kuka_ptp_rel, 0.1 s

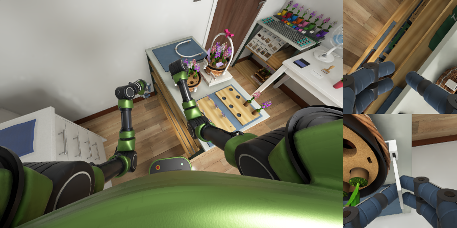R joints -13 27 89 -34 -84 -89, 727 -121 163, 48 22 -85, -31 95 7, 0, tips 0 -9 145, 12 7 147, -12 8 147. L joints -6 7 112 31 -62 151, 612 91 152, 33 -24 -91, 74 -53 41, 13, tips 0 16 145, 12 -14 146, -12 -15 146. Torso joints 658. Base. Camera 97 -7 804, 44 -6 -89, -13 -99 0

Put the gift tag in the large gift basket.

R: PTP_REL {A1 -0.03, A2 -0.28, A3 0.19, A4 -0.02, A5 0.06, A6 0.07}
L: GRIP(14.2)
